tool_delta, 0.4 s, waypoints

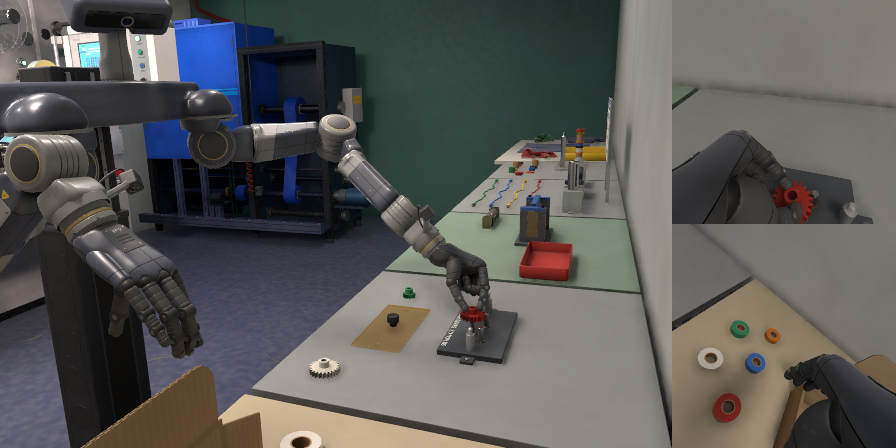R -233 272 635, 0 100 0, 92 0 -40, 96, tips 15 -12 123, 21 106 124, 4 106 125, -13 107 122, -28 104 102. L 253 421 1054, 5 82 -58, -100 0 -9, 7, tips 16 -29 124, 17 -57 125, 7 -45 63, -10 -42 56, -22 -42 51. Base. Camera 493, -1 23 97, 100 5 0

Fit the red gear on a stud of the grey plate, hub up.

R500500500500500500500 L500501501500500500493t501489497i501510497m500501500r500500500l500500500 B500500500
